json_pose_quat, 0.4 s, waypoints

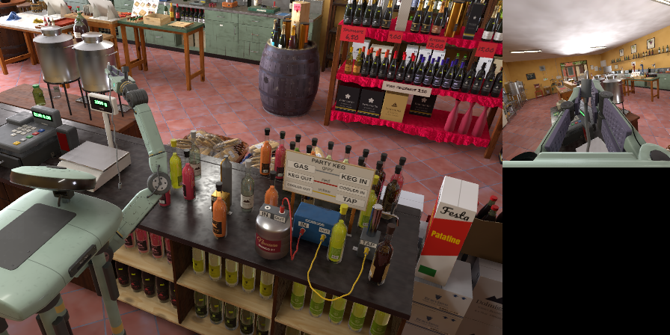R 759 205 704, 51 84 17, 86 -48 -16, 16. Base. Camera -662 -914 1306, 80 25 -54, 32 -95 3
{"arm": {"position": [0.759, 0.205, 0.704], "rotation": [0.431, -0.584, -0.269, -0.633], "gripper": 0.016}, "base": [0.000, 0.000, 0.000]}

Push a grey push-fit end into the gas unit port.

{"arm": {"position": [0.760, 0.205, 0.704], "gripper": 0.000}}
